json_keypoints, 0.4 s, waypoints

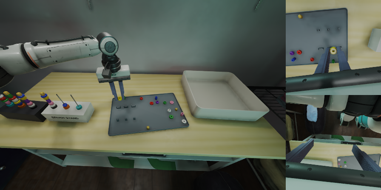R 201 -280 355, 0 0 -100, 0 100 0, 128. L 509 167 126, 1 0 -100, -29 96 -1, 22. Base. Camera 152 9 503, 71 8 -70, 11 -99 0
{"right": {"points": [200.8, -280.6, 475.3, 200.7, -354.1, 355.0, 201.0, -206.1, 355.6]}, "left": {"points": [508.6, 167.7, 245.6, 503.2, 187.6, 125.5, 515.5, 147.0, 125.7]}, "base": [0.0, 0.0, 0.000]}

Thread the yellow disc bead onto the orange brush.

{"right": {"points": [200.6, -280.3, 475.1, 200.5, -353.9, 354.9, 200.7, -205.9, 355.4]}, "left": {"points": [492.6, 257.6, 284.5, 490.0, 267.6, 164.5, 496.0, 247.7, 164.5]}, "base": [-0.5, 0.0, 0.000]}
